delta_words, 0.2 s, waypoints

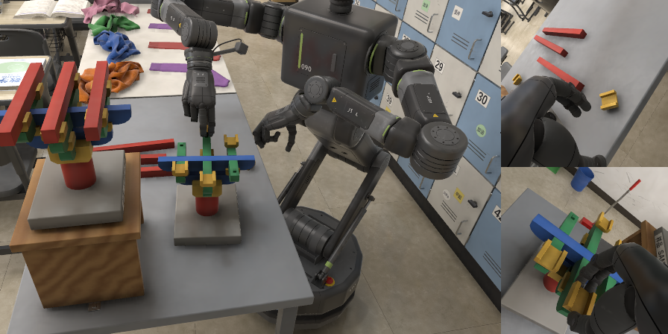R -78 554 901, 0 100 0, 10 0 -100, 29, tips 15 23 124, 23 68 125, 6 67 126, -10 42 56, -22 42 51. L 105 659 993, 0 100 0, 96 0 -27, 58, tips 15 -10 124, 24 -83 126, 6 -83 125, -10 -40 66, -21 -39 59. Base. Camera 1571, 3 60 80, 100 -5 0

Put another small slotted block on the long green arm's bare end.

R down 10 near 1 ccw 2 tipleft 1 close 14t501515496i499493498m500492497r500500500l500500500 L right 0 ccw 1 open 1t500500500i500500500m500499500r500500500l500500500 B500500500
